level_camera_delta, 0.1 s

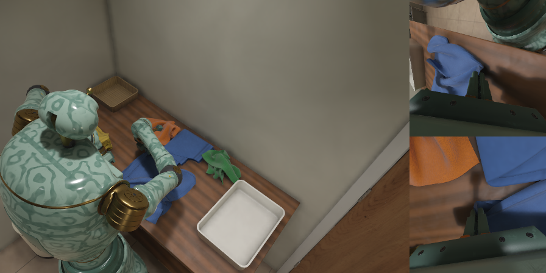R -158 1212 942, 8 98 15, 79 3 -61, 4. L -293 1209 780, 49 78 -38, -62 62 48, 3. Base. Camera 1249, 8 75 66, 99 -10 0

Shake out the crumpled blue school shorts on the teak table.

R486510511503500502502 L486509512500500500497 B500500500
